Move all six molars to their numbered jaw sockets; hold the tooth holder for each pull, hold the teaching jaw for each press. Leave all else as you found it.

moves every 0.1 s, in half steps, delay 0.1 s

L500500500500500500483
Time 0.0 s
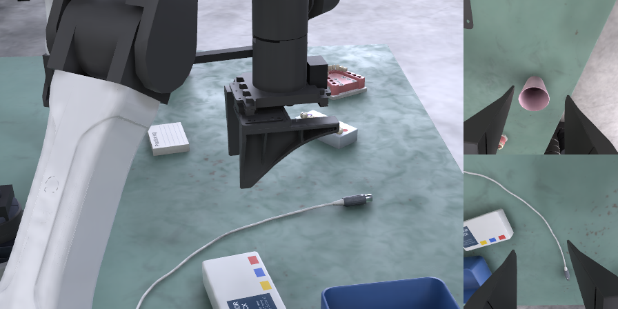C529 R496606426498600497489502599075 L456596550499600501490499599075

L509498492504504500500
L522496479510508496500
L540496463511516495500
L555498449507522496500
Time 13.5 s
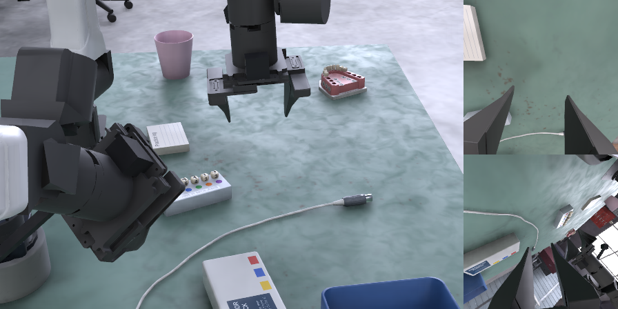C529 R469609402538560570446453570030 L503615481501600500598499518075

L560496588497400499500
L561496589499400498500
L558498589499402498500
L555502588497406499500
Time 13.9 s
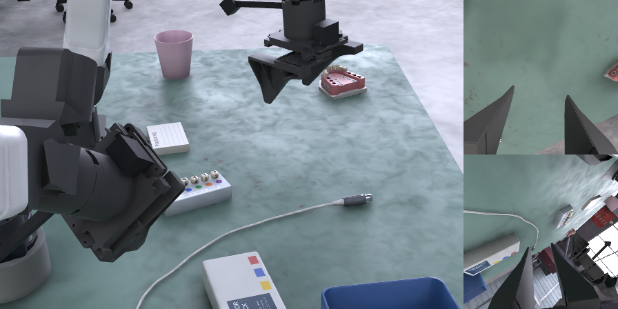C529 R469609402538560570446453570030 L515614497503600500566498575075

L555504588497408499500
L553506585497412499500
L552504579499416498500
L547506572499422498500
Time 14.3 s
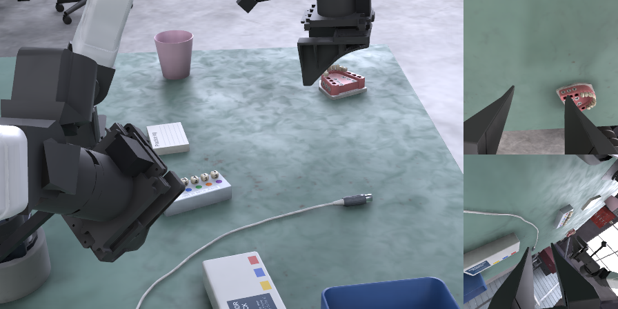C529 R469609402538560570446453570030 L526614514504600501511498599075

L542506566499430498500
L535510563497436499500
L531512556498444501500
L523516544498454501500
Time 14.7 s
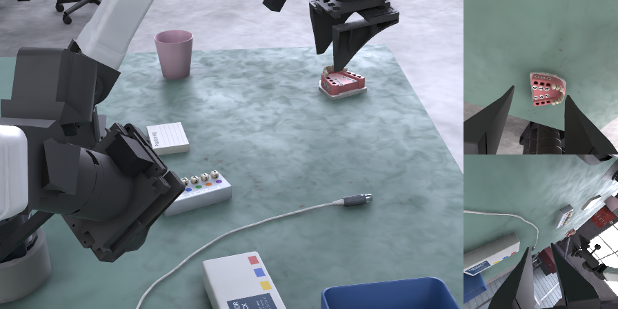C529 R469609402538560570446453570030 L534614526505600503466499594075

L520516535500464500500
L511514521500480500500
hold
hold
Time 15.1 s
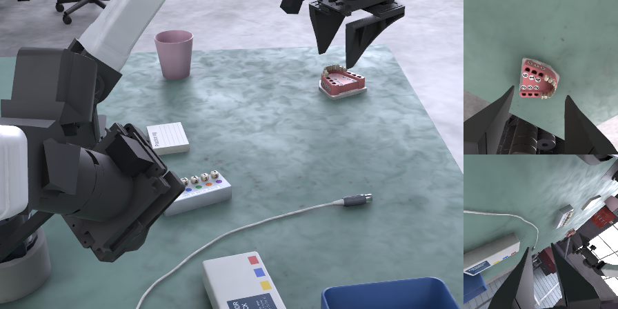C529 R469609402538560570446453570030 L537616531505600503448500586075

hold
L503512501499498503500
L504518500
L504532502499498506500
L504540502497498507500
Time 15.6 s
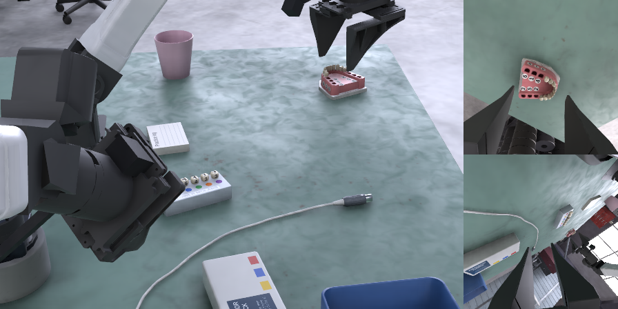C529 R469609402538560570446453570030 L537618531504600503448500585075

L505544504
L509536504498500504500
L508528502499500503500
L502524499499500506500
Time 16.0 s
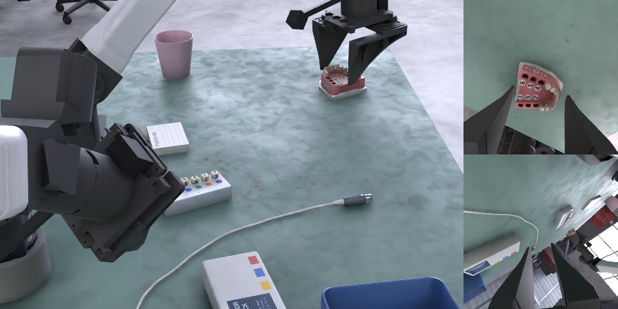C529 R469609402538560570446453570030 L538624532501600502448499585075

L498518501
hold
hold
L500508500501498502460
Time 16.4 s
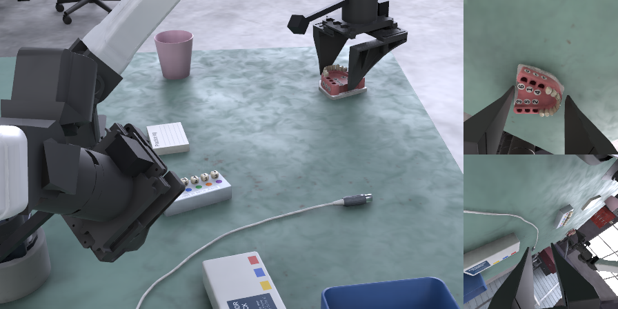C529 R469609402538560570446453570030 L538626532500600501447499585075

L501508502501498502460
L501508502498500501460
L502508499498500501490
L502508499500500500490
L502508499501500502490
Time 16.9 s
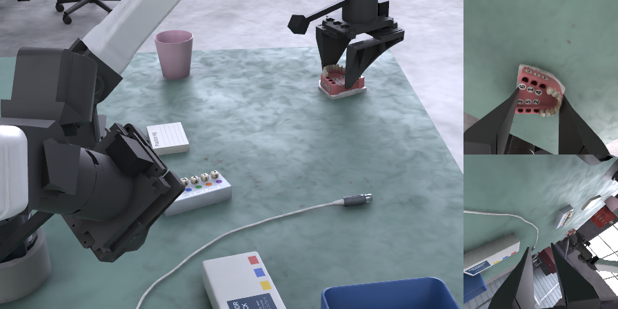C529 R469609402538560570446453570030 L538626532500600501447499585059

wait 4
R502494506 L500488500501500497500
R503488512 L501470502501500494500
R507484522 L502456499504500491500
R506480529 L502448496504500488500
R507482533 L497446483504506488500
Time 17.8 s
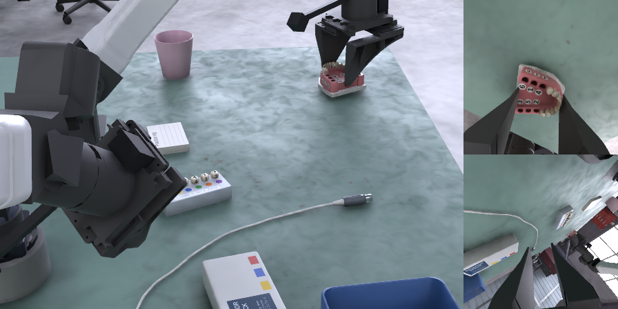C529 R469608404538561569446454570030 L538623531501600502447499585059

R510484534 L488452465504512491500
R509488537504498500500 L478466438502520496500
R510490539 L471476417500526500500
R511492540 L464482402498530501500
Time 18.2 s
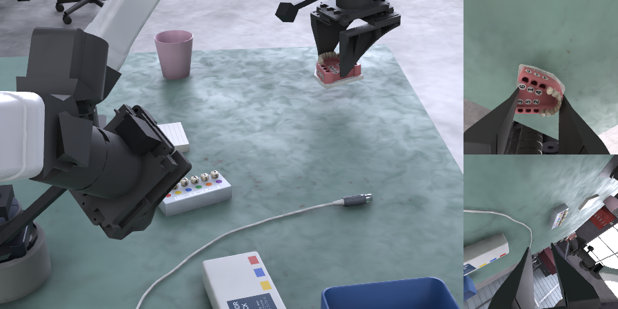C529 R470607410538561570446453570030 L535618523504600503455500589059

R512492542 L459484393500534500500
R512494542 L453484381499536498500
R512496542 L451484373499538498500
R511498540 L447486370500538500500
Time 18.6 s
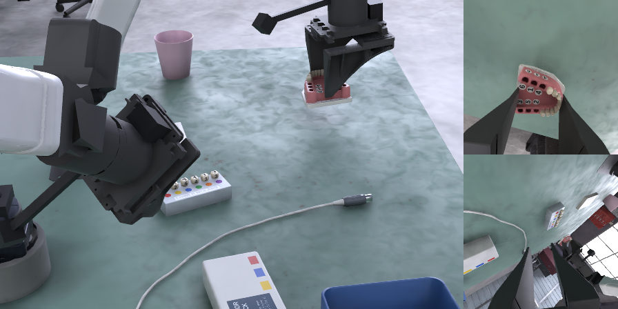C529 R472608417538560570446453570030 L527617501503600500476500597059

R512500537 L447488375503536501500
R511500536 L450490380503534501500
R509502537 L454492385502532499500
R508502535 L458496396500530500500
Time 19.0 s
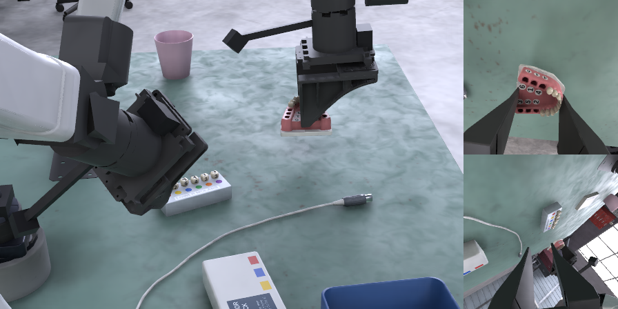C529 R473609423538560570446453570030 L518616477502600500501500600059

R508504531502498499500 L461500409503528501500
R507508522 L468510430503522501500
R505514516500500500500 L473522449502516503500
R503510512500500500500 L482528471
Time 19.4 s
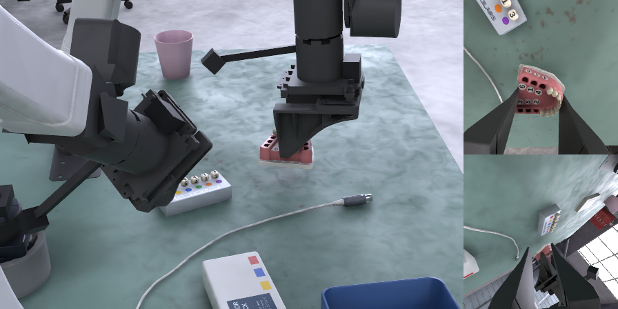C529 R474612427538561570446453570030 L512618460501600500519500598059

L493528488
R503498505 L496522498
hold
hold
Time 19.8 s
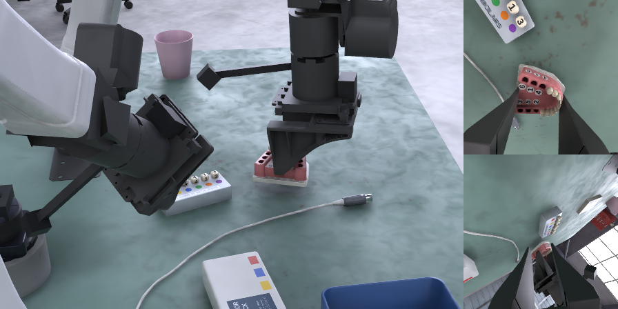C529 R474613427538561570446454570030 L510621458501600500521500598059

hold
R503488505502500499496 L498516504503500501500
R503478505 L497528507
R502474503 L497532507
R502474503 L497528502501502502500
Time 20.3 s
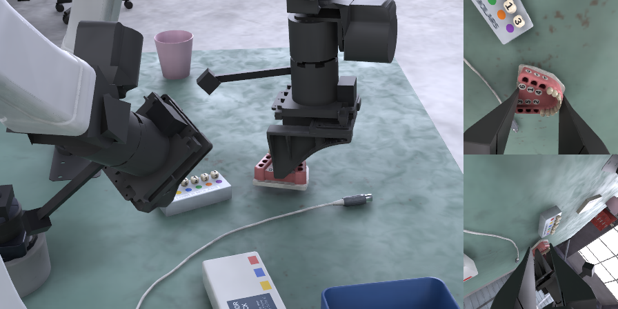C529 R474612427538561569446454570026 L510624458501600501521499598059

R503478505 L498522501
R503482505 L500518504501500502512
L504508502502500499500
R502488503 L507496500500502496500
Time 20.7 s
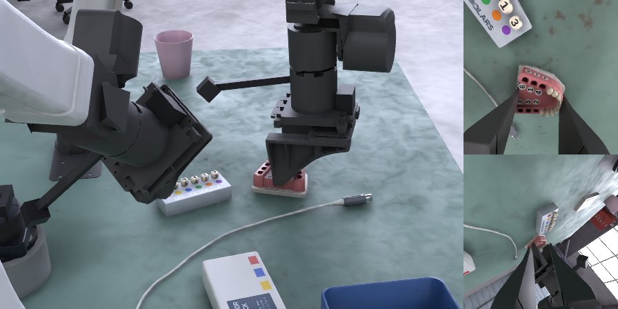C529 R474610428538561570446454570026 L510626458501600501522499598059

R503490505 L508484502
R504490507 L508472497
R504492507503502498500 L509454499500500496500
R505494508 L504442500498496497460
